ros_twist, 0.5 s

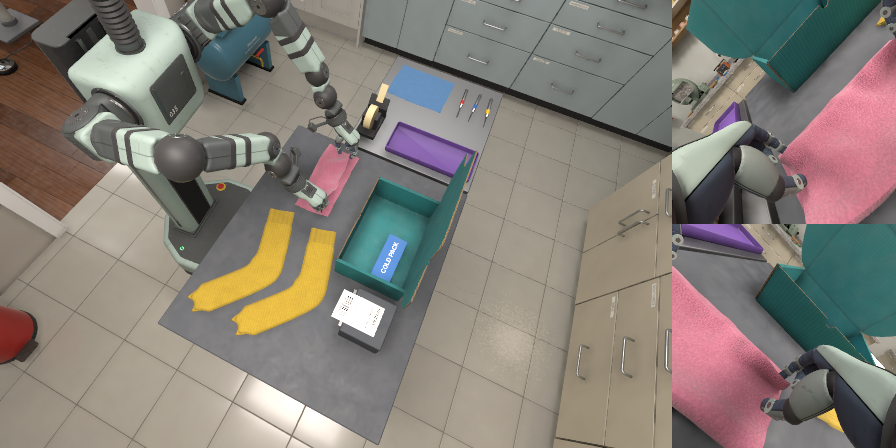R 555 -52 27, 1 11 -99, 100 -10 0, 18, tips 13 18 105, 13 60 105, 6 37 62, -9 34 55. L 574 162 25, -1 -11 -99, -100 10 0, 17, tips 13 -19 104, 13 -61 105, 6 -36 62, -8 -34 56. Base. Camera 748 -533 929, -11 43 -89, 94 35 5

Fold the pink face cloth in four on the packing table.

right_twist: {linear: {x: 0.012, y: 0.007, z: 0.084}, angular: {x: -0.04, y: -0.04, z: 0.69}}
right_gripper: {position: 0.022}
right_thumb: {thumb_x: 0.000, thumb_y: -0.005, thumb_z: 0.000}
right_index: {index_x: 0.001, index_y: 0.005, index_z: 0.000}
right_middle: {middle_x: 0.000, middle_y: 0.000, middle_z: 0.000}
right_ring: {ring_x: 0.000, ring_y: 0.000, ring_z: 0.000}
left_twist: {linear: {x: -0.034, y: -0.084, z: 0.083}, angular: {x: 0.02, y: -0.03, z: -0.68}}
left_gripper: {position: 0.022}
left_thumb: {thumb_x: 0.000, thumb_y: 0.005, thumb_z: 0.000}
left_index: {index_x: 0.000, index_y: -0.006, index_z: 0.000}
left_middle: {middle_x: 0.000, middle_y: 0.000, middle_z: 0.000}
left_ring: {ring_x: 0.000, ring_y: 0.000, ring_z: 0.000}
cmd_vel: {linear: {x: 0.000, y: 0.000}, angular: {z: 0.000}}
